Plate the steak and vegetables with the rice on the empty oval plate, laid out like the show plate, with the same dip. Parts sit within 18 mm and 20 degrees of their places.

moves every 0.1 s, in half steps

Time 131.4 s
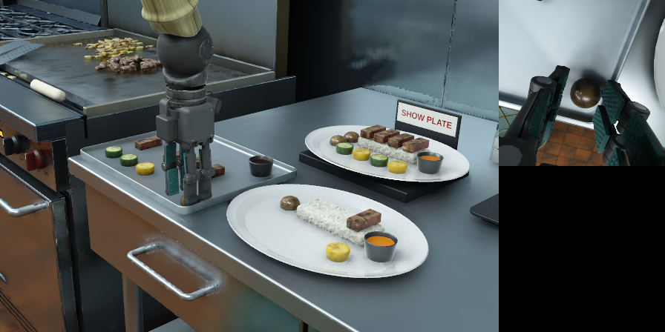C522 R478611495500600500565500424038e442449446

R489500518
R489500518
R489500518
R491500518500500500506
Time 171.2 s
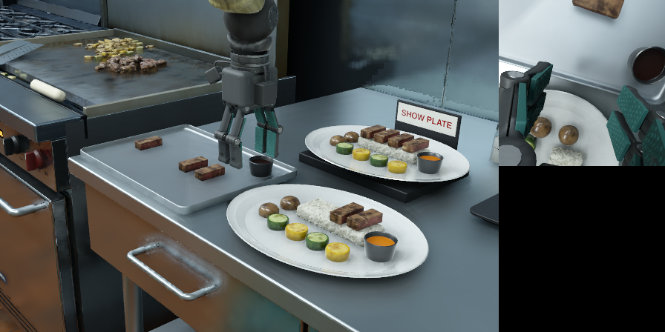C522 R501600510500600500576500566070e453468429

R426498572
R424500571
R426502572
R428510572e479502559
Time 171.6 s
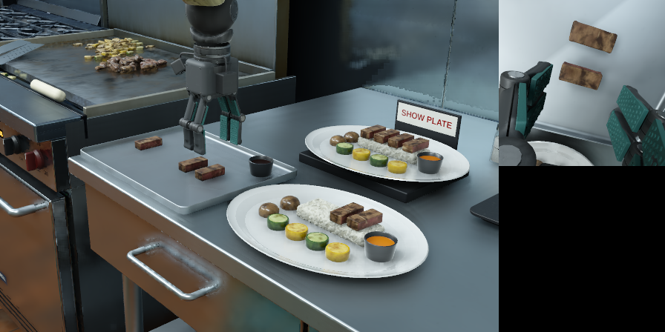C522 R485600526500600500576500566070e448465443

R434520565e482512553
R454532544
R475536525
R490524508
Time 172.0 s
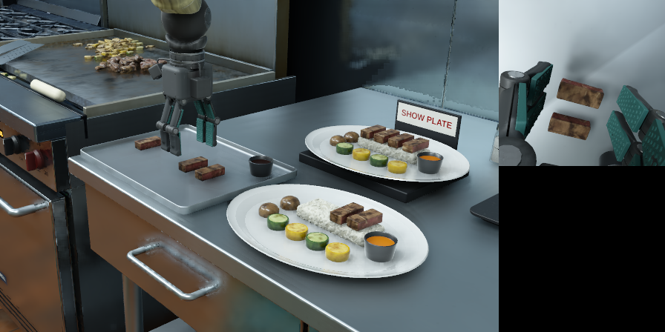C522 R475607537500600500576500565070e445468452

R498506501
R500498500
hold
R500502500
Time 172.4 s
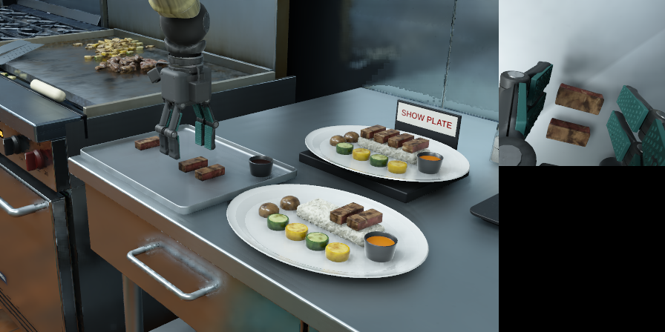C522 R474608537500600500576500565070e445469453

R500514500
R498524499
R498526499
R500522500
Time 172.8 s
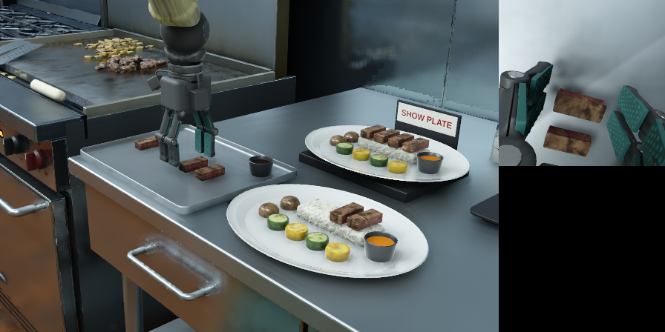C522 R474612537500600500576500566070e445472454

R500514500
R500506500
hold
R498500499500500500482
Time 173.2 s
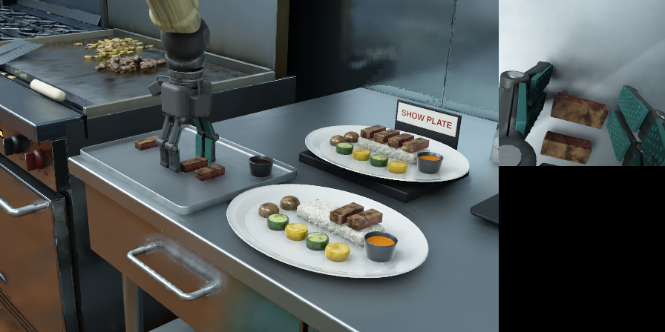C522 R474614537500600500576500566070e446474455

hold
hold
hold
hold
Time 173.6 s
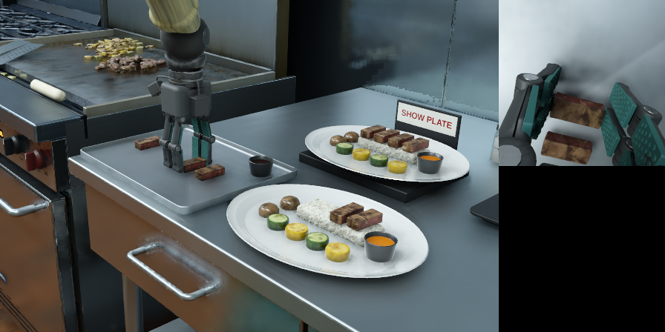C522 R474614537500600500576500566054e446473455

hold
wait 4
R500478500
R503456497
R517436484e507462467
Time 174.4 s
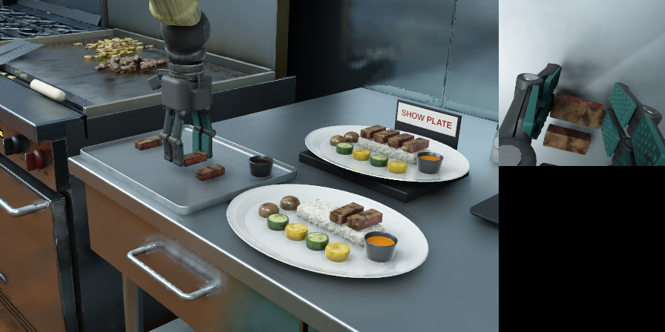C522 R475609537500600500576500566054e445470453

R534430465
R555446446
R571470434
R577488427
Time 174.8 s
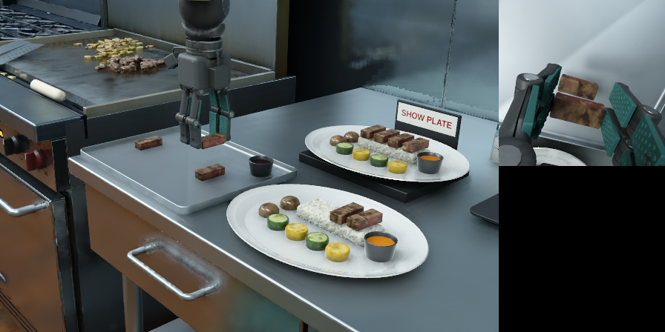C522 R485598526500600500575500566054e449464441

R579496425e522510438
R577500425e522518438
R575500426e519518441
R577498425e517518442
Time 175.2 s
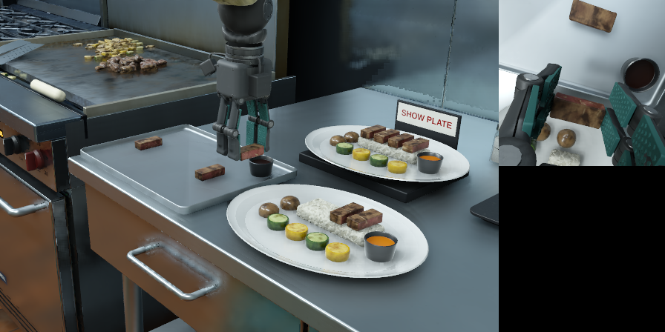C522 R503598509500600500576500566054e453467427

R577500425
R577500427
R577500425
R575502426
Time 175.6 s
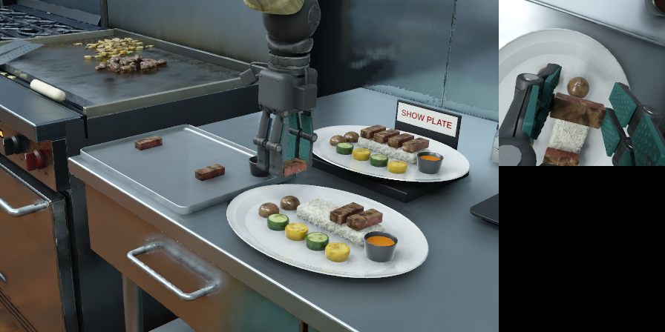C522 R520598492499600500576500566054e456472417

R572508430e508530461
R555516446e509536473
R536520464
R514514485
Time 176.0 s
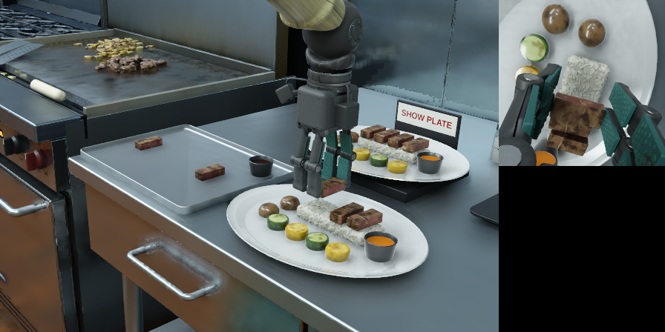C522 R532601480499600500576500566054e458479411

R502502499
hold
R498498501
R500502500
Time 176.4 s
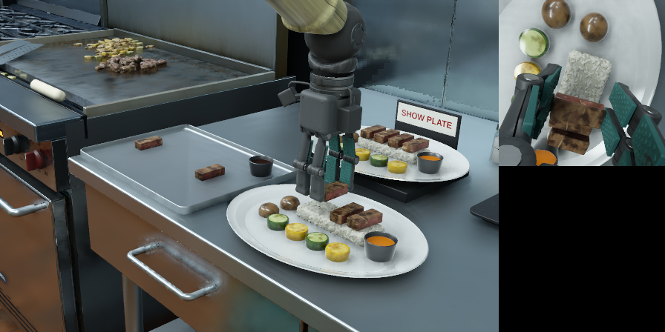C522 R532602479500600500576500566054e458479411

R499512502
R497522503
R495526503
R498524501
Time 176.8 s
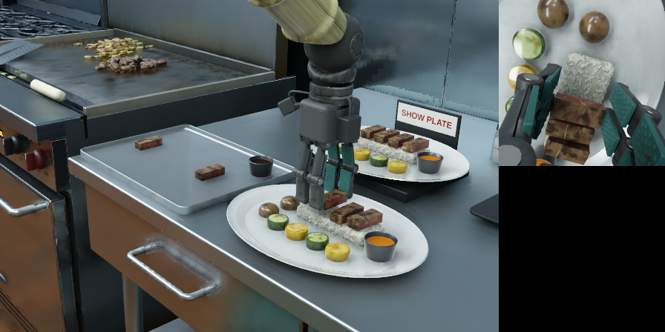C522 R532606480500600500576500566054e458482412

R498514499
R498504499500500500508
hold
hold
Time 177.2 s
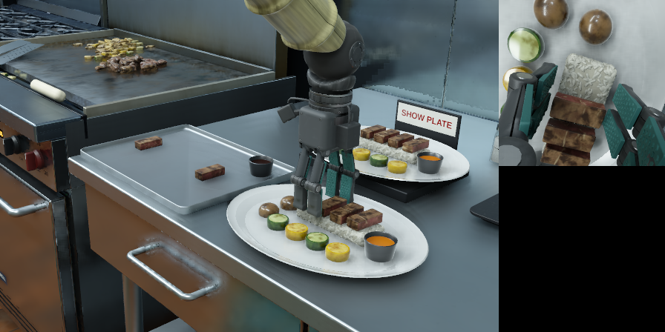C522 R532608479500600500575500566062e458483413

hold
hold
hold
R498482501
R492466508500500500508
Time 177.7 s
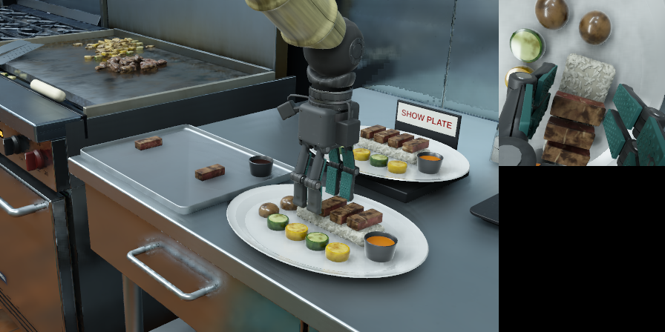C522 R532606480500600500576500566062e458482412

R473462526
R451470545
R435482562e492468523
R426492572e490472532
